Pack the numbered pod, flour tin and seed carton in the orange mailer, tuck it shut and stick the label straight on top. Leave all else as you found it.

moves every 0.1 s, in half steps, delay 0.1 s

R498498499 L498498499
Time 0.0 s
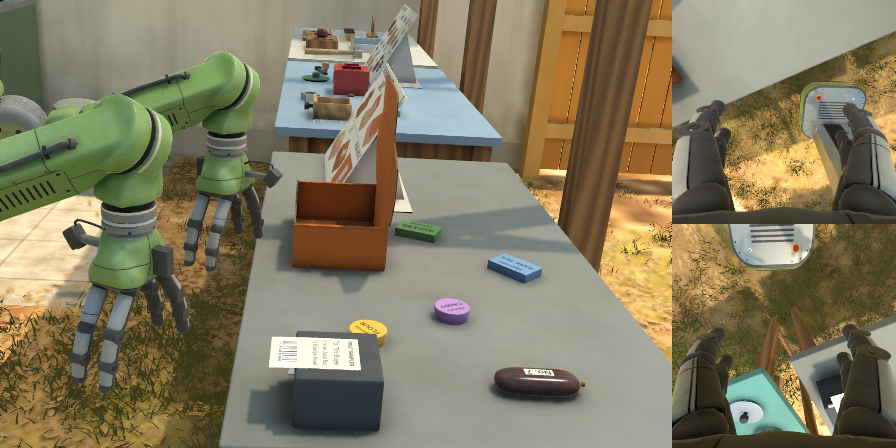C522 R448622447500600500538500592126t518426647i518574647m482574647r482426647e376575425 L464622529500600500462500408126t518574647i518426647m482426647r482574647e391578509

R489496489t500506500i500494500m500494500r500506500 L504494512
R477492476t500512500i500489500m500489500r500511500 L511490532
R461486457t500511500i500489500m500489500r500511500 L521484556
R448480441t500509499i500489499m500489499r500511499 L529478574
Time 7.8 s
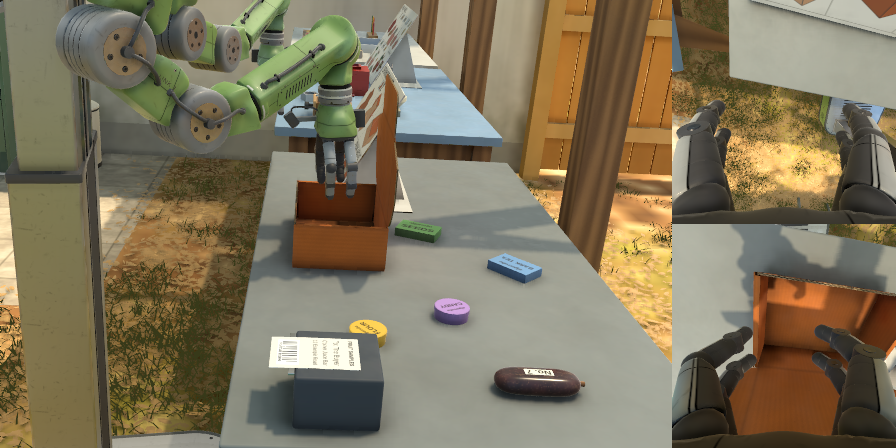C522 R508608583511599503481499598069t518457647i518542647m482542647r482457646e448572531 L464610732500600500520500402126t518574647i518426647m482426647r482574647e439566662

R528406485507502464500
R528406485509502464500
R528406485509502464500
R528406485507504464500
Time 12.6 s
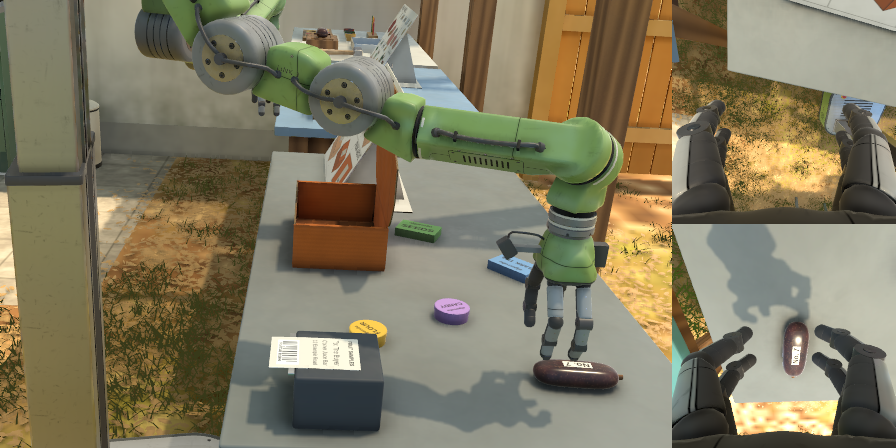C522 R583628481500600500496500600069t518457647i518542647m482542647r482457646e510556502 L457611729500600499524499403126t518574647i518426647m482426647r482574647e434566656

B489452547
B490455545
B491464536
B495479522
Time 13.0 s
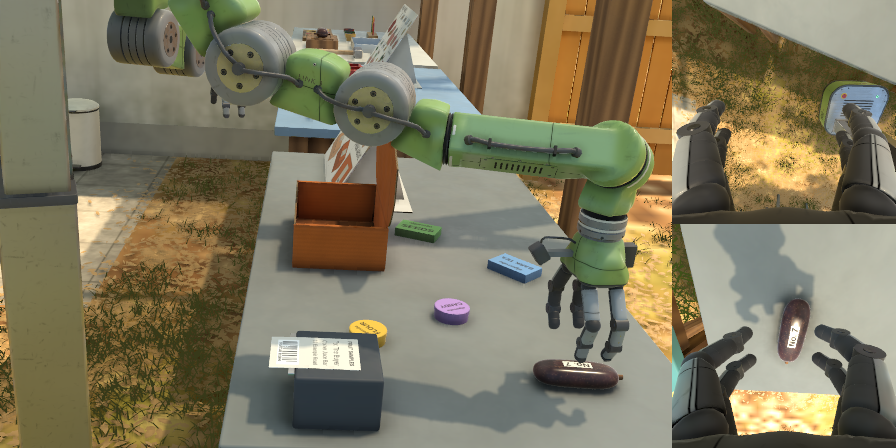C522 R594629481500600501483499599069t518457647i518542647m482542647r482457646e518556495 L436608710500600501537501407126t518574647i518426647m482426647r482574647e423567639

R499496514498500502500
hold
hold
hold
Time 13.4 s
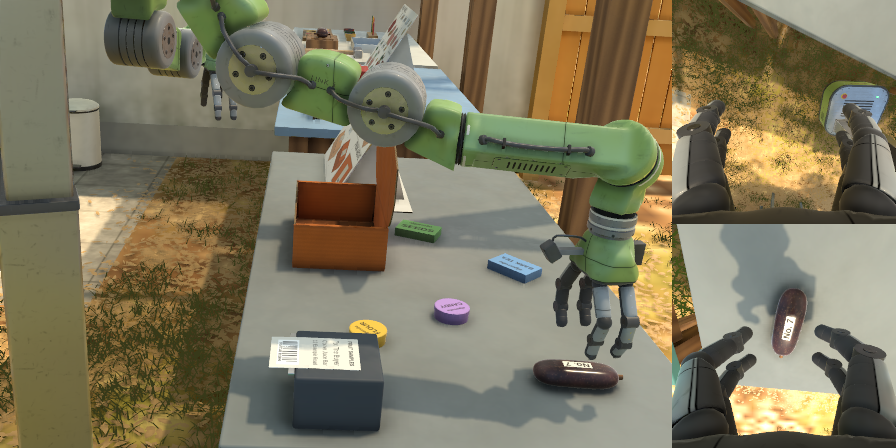C522 R595628485499600500482500598069t518457647i518542647m482542647r482457646e519555496 L434611712500600499538499407126t518574647i518426647m482426647r482574647e422567638

hold
hold
hold
hold
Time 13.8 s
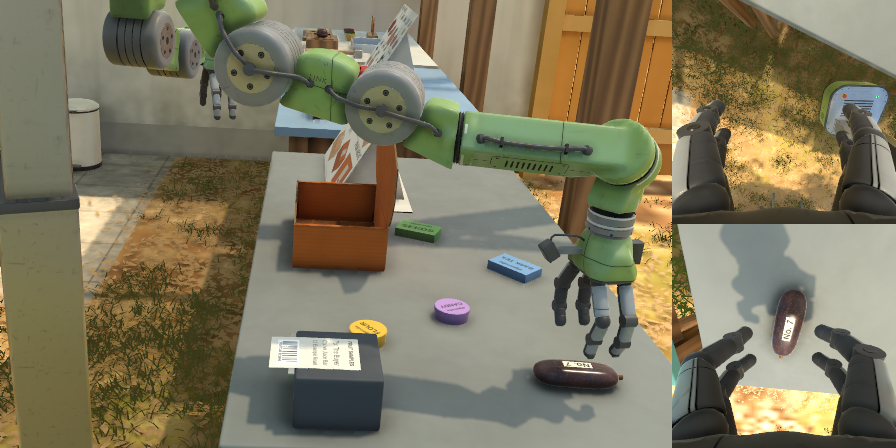C522 R595629482500600501482499598069t518457647i518542647m482542647r482457646e519555495 L434609710500600500538500407126t518574647i518426647m482426647r482574647e422567637

hold
hold
R495496503500508500500
R495496503500516500500
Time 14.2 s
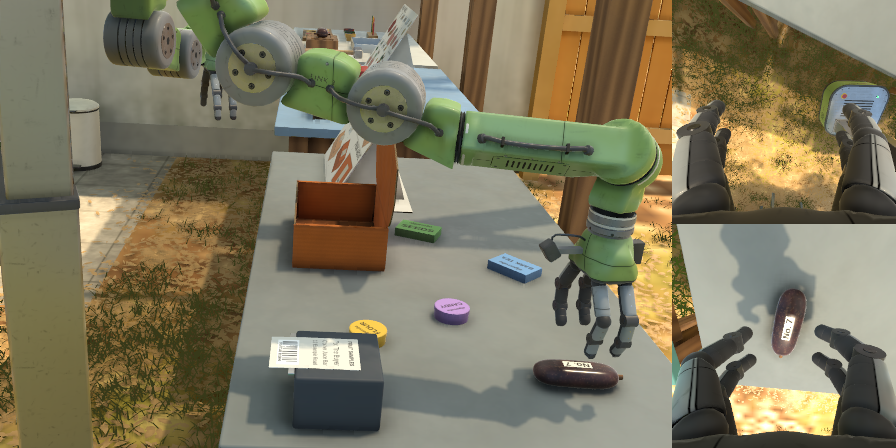C522 R595628484500600500484500599069t518457647i518542647m482542647r482457646e519556495 L434610711500600500538500407126t518574647i518426647m482426647r482574647e422567637

R497498503500522500500
R497498505500524500500
R496498507500522500500
R496498507500516500500
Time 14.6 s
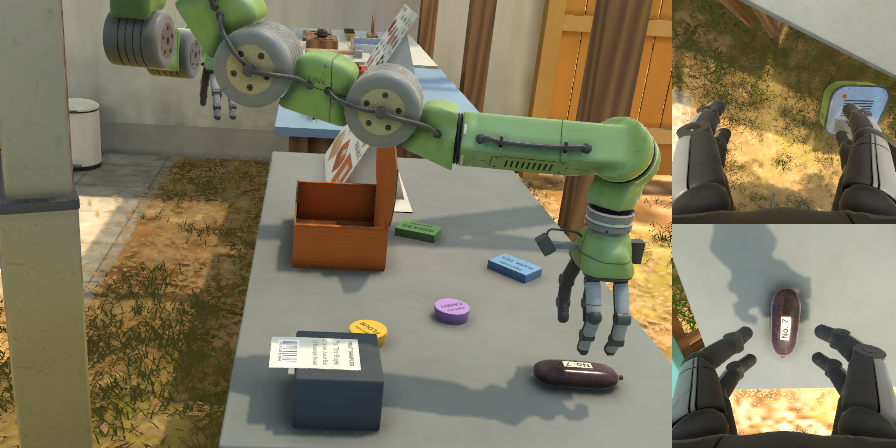C522 R595628485500600500501500600069t518457647i518542647m482542647r482457646e519557496 L434609711500600500538500407126t518574647i518426647m482426647r482574647e422567637

R497498503500508500500
hold
hold
R498498500
hold
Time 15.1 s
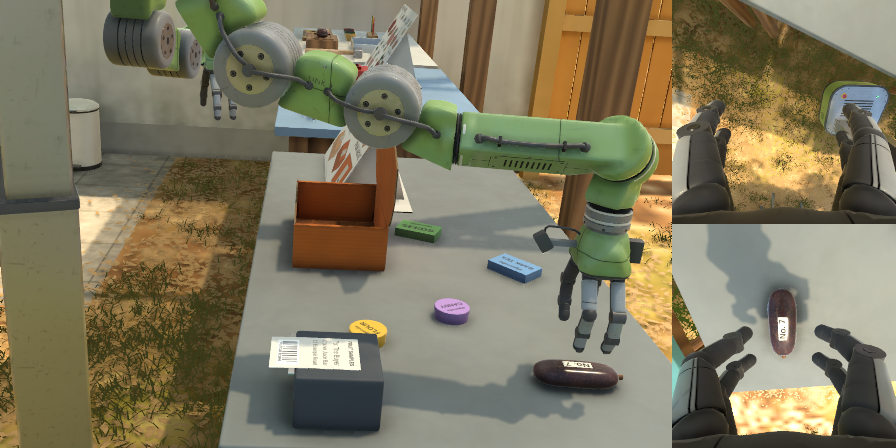C522 R595628485500600500504500600069t518457647i518542647m482542647r482457646e519557496 L434610711500600500538500407126t518574647i518426647m482426647r482574647e422567637

R498496500
R497496497
hold
hold
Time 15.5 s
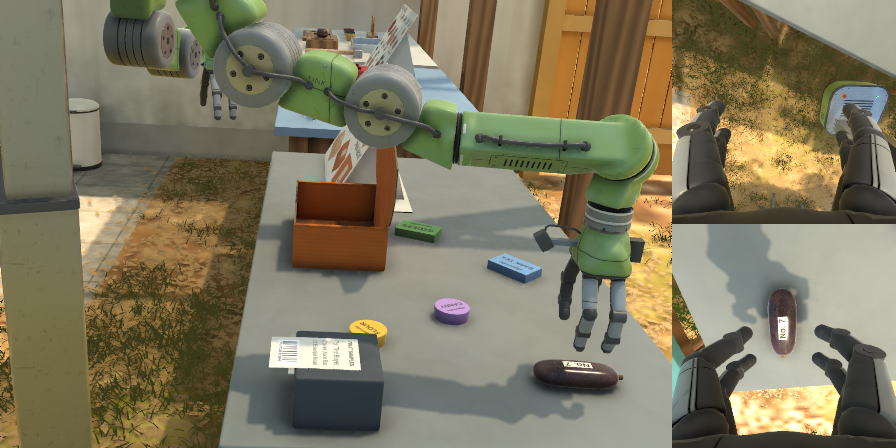C522 R594628485499600500504500600069t518457647i518542647m482542647r482457646e519557496 L434610711500600500538500407126t518574647i518426647m482426647r482574647e422567637

R498498500
hold
R498510500
R498530500
R498544500
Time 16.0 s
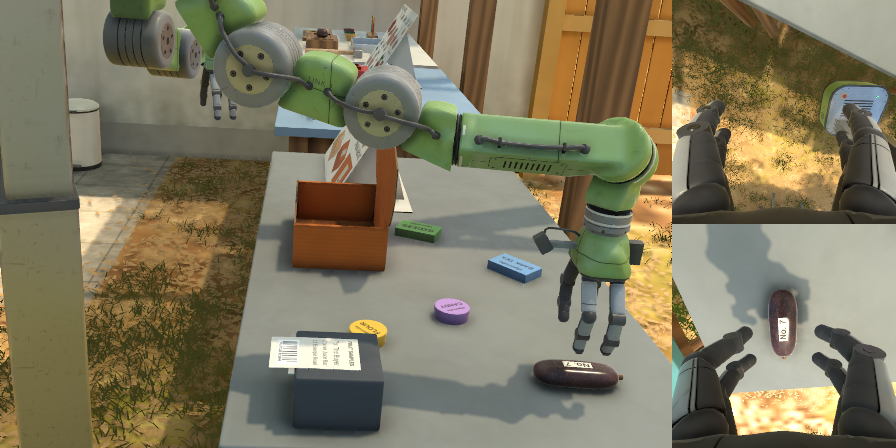C522 R594631485499600500504500600069t518457647i518542647m482542647r482457646e519557496 L434610711500600500538500407126t518574647i518426647m482426647r482574647e422567637

R498550498498500498500
R498548498
R496544499
R498534500
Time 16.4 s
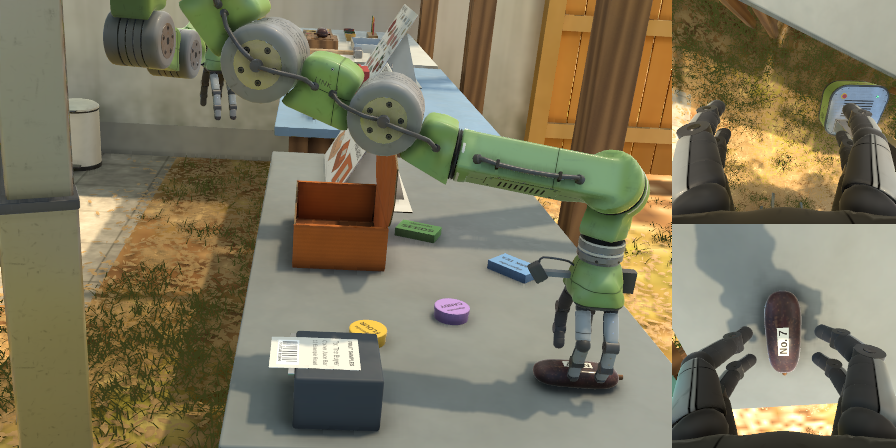C522 R595640485500600500504500600069t518457647i518542647m482542647r482457646e520559496 L434610711500600500538500407126t518574647i518426647m482426647r482574647e422567637

R498528500
R498524500
R498522500
R498514500
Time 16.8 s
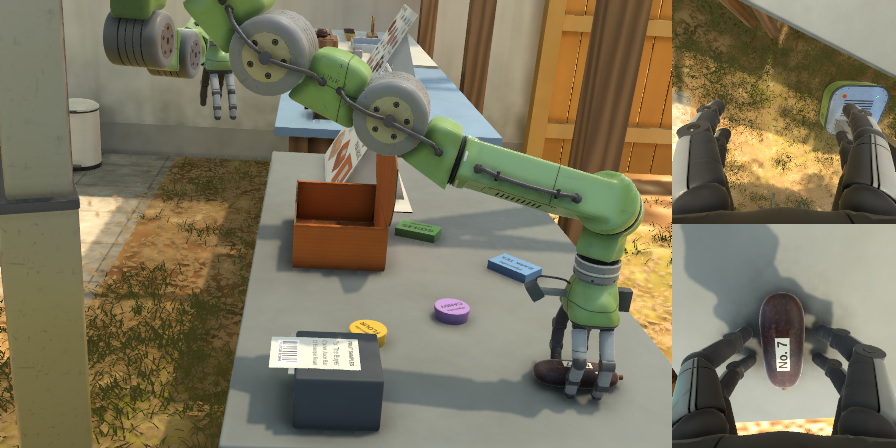C522 R595646485500600500504500600069t518457647i518542647m482542647r482457646e522558496 L434610711500600500538500407126t518574647i518426647m482426647r482574647e422566637

Ri500501500m500501500
hold
R496510499
hold
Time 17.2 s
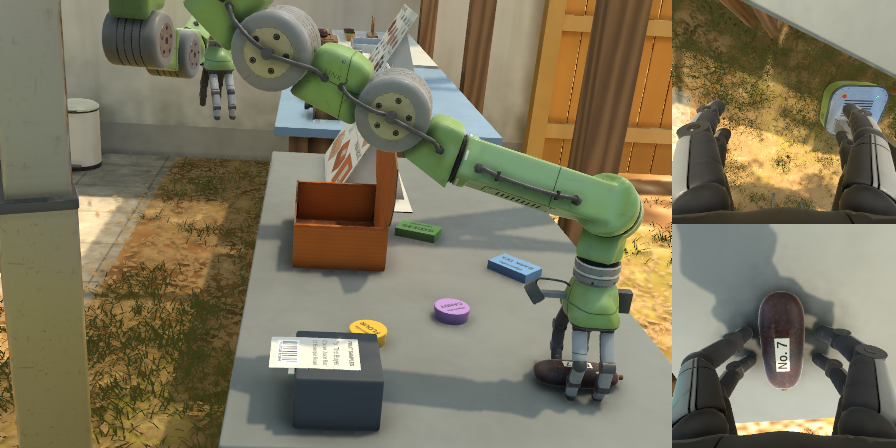C522 R595647485501600500504500600069t518457647i518543646m482542646r482457646e523558496 L434610711500600500538500407126t518574647i518426647m482426647r482574647e422566637

Rm500501500
R494504499t500505499i500495500m500495500r500505500
R494492499
R496486499r500505500 L497490505
Rt500505500i500495500m500495500r500505500 L488480518
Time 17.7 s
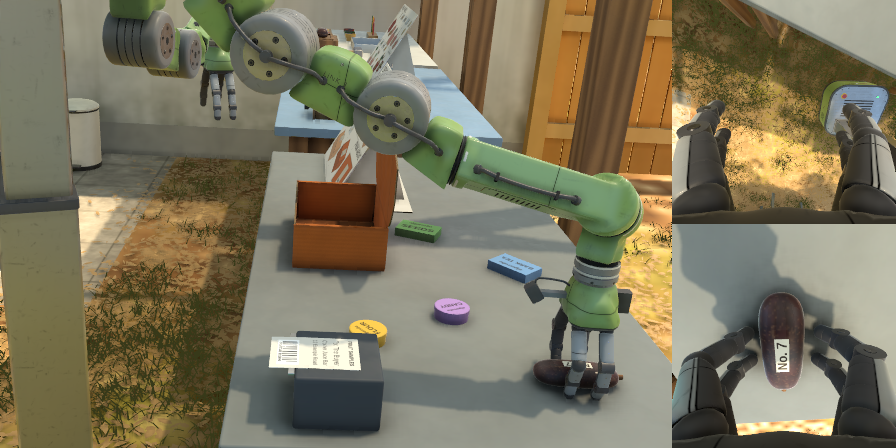C522 R595646485500600500504500600062t518461646i518539646m482539646r482461646e521559496 L434610711500600500538500407126t518574647i518426647m482426647r482574647e422566638

R496492499t500505500i500495500m500495500r500505500 L480466537
Ri500495500m500495500r500505500 L475452552
Rt500504500i500495500m500495500r500505500 L476450554
Rt500504500i500495500m500495500r500505500 L481460543
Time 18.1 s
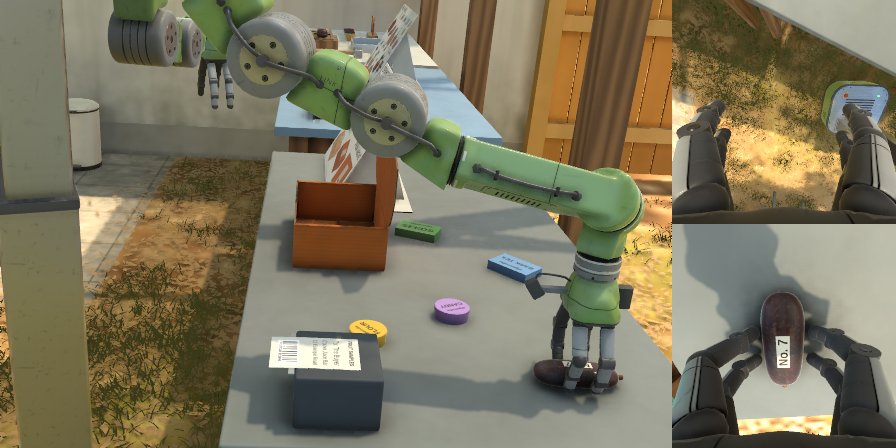C522 R594645485500600500504500600052t518466646i518534646m482534647r482466646e521559496 L430601720500600500538500407126t518574647i518426647m482426647r482574647e421558647

Rt500504500i500495500m500495500r500505500 L488474526
Rt500504500i500495500m500495500r500505500 L494486509
Rt500499500i500501500m500495500r500505500
Rt500502499i500496499m500496499r500504499
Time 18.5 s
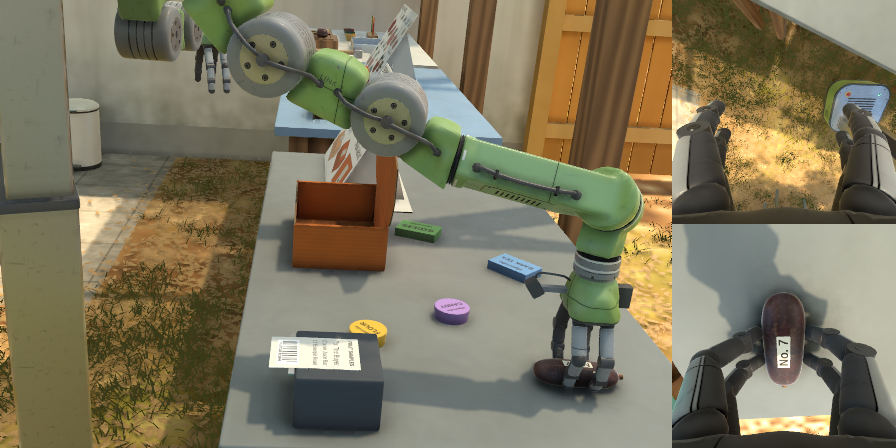C522 R594645485500600499504501600045t518470646i518531647m482530647r482470647e521559496 L429597725500600500538500407126t518574647i518426647m482426647r482574647e421555651

Rt500506499i500491498m500491498r500509498
Rt500510498i500485497m500486496r500514497
R498488500
R498466500i500487497
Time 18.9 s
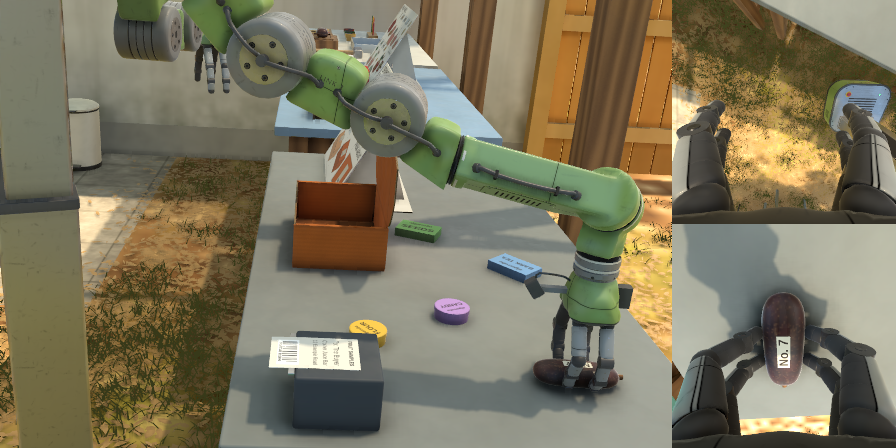C522 R594645485500600499504501600043t518471646i518530646m482529646r482471646e521559496 L428597725500600500538500407126t518574647i518426647m482426647r482574647e421555651

R493446505r500514496
R479438520502498500500t500506499i500494499m500491499r500509498
R467440540502496500500t500505500i500494500m500494500r500506499
R455452556502494502500t500497502i500504503m500505503r500495503
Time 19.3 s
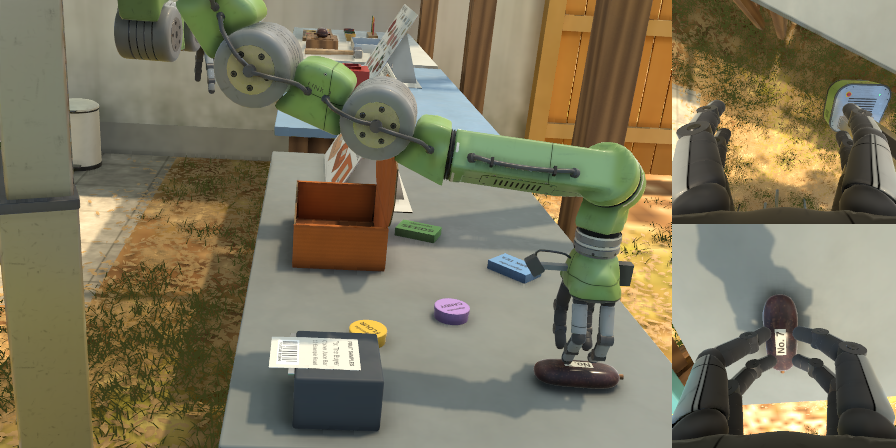C522 R592633488501600500503500600021t518480644i518517644m482516644r482484643e514563499 L429597724500600500538500407126t518574647i518426647m482426647r482574647e421555651

R467476542502494502500t500500502i500501503m500501503r500498503
Rt500501502i500500503m500500503r500499503
R498500500i500497501m500497501
Rt500504500i500495500m500495500r500504500
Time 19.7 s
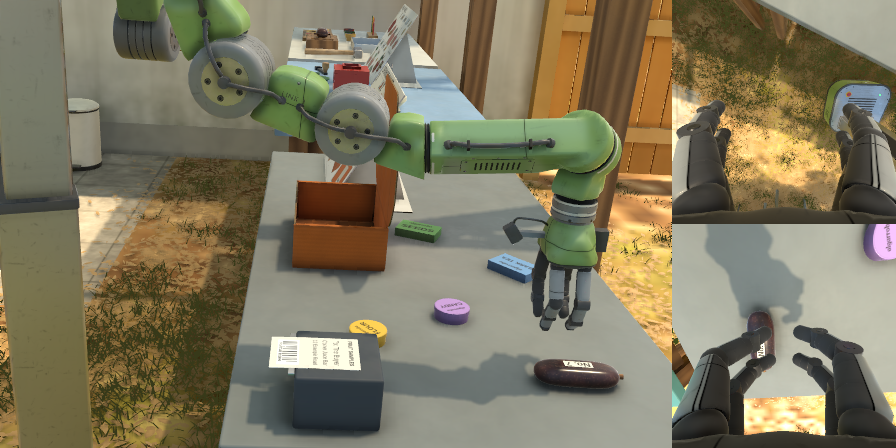C522 R587629495500600501500499600022t518480646i518518647m482517647r482482646e510565501 L428597725500600500538500407126t518574647i518426647m482426647r482574647e421555651

Rt500505500i500494500m500494500r500505500
Rt500505500i500494500r500505500
Rt500505500i500494500m500495500r500505500
Rt500505500i500494500m500494500r500505500
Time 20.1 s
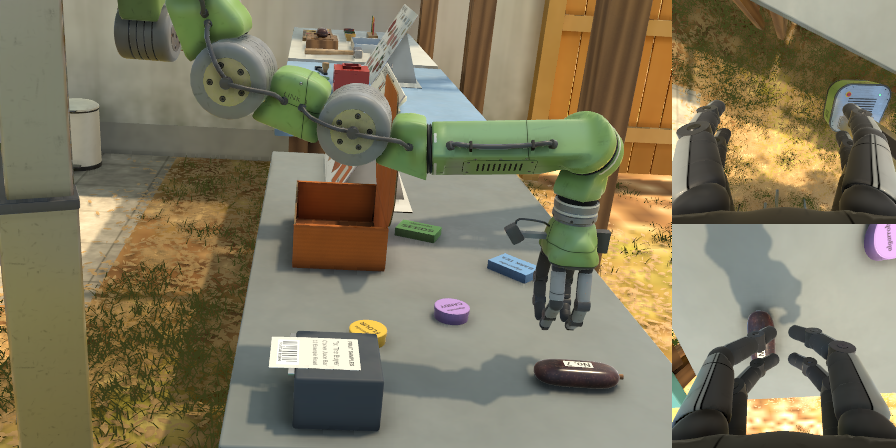C522 R587629495500600501500499600009t518486647i518511647m482511647r482488647e510564501 L429597724500600500538500407126t518574647i518426647m482426647r482574647e421555651

Rt500505500i500494500m500494500r500505500
Rt500499500i500504500m500504500r500498500
R504502493t500491500i500511500m500512500r500491500
R507502487500502500500t500485500i500517500m500517500r500485500
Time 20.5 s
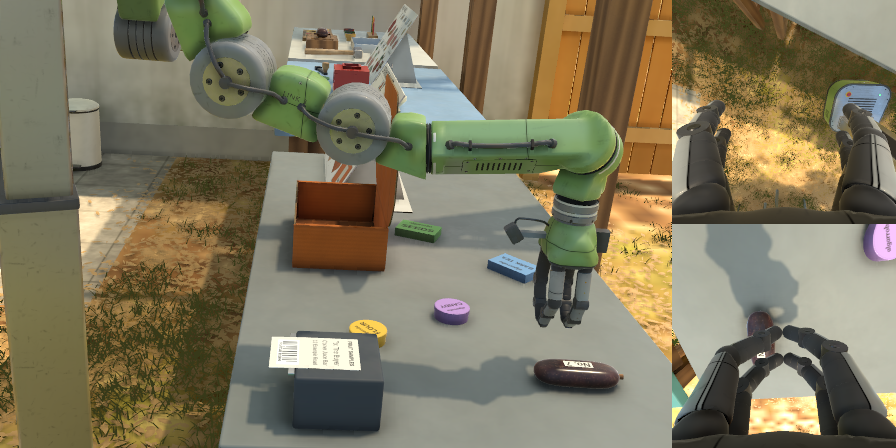C522 R587629495500600501500499600003t518490647i518508647m482508647r482490647e510564501 L428597725500600500538500407126t518574647i518426647m482426647r482574647e421555651

R510502484t500483500i500519500m500519500r500482500
R510504482500504500500t500482500i500520500m500519500r500481500
R510504482t500482500i500520500m500520500r500480500
R510504482500502498500t500485500i500516500m500516500r500484500
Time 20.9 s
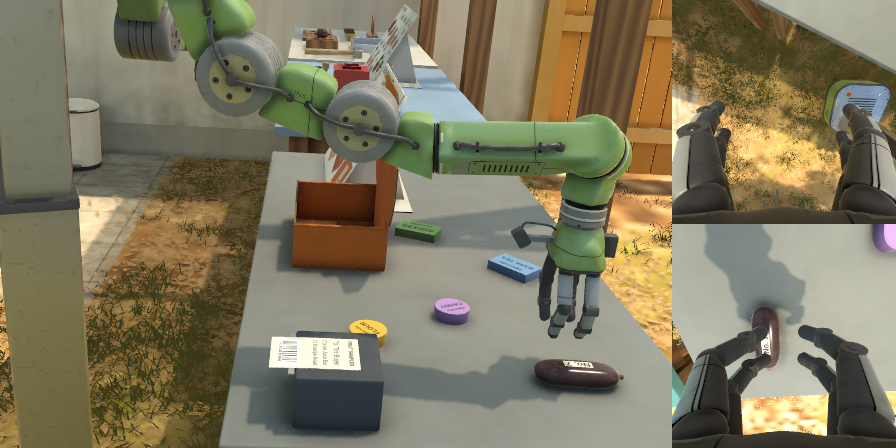C522 R589630492499600501502499600045t518469647i518530647m482530647r482470647e513562499 L428597725500600500538500407126t518574647i518426647m482426647r482574647e421555651

R512504482500502498500t500491500
R512504482498504500500i500505499m500505499
R510506482
R510506482500502500500
